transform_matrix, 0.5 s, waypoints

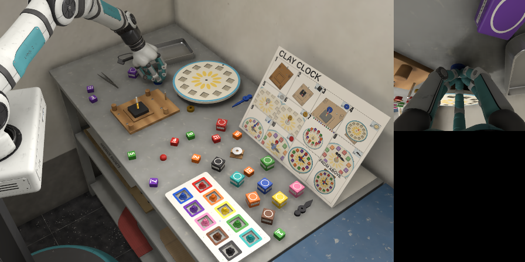R 516 547 802, 39 -11 -91, 88 35 34, 8, tips 0 -10 146, 11 -3 146, 7 11 147, -7 10 147, -12 -3 147. Base. Camera 419 -855 1838, 12 72 -69, 98 -19 -3
matrix: -0.281 0.875 0.393 0.516 0.931 0.348 -0.109 0.547 -0.233 0.335 -0.913 0.802; gripper: 0.008; thumb: 0.000 -0.010 0.146; index: 0.011 -0.003 0.146; middle: 0.007 0.011 0.147; ring: -0.007 0.010 0.147; little: -0.012 -0.003 0.147
base: 0.000 0.000 0.000

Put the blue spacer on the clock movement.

matrix: -0.281 0.877 0.390 0.506 0.930 0.349 -0.113 0.542 -0.235 0.331 -0.914 0.799; thumb: 0.000 -0.014 0.148; index: 0.010 -0.005 0.147; middle: 0.007 0.010 0.147; ring: -0.007 0.009 0.147; little: -0.010 -0.004 0.146
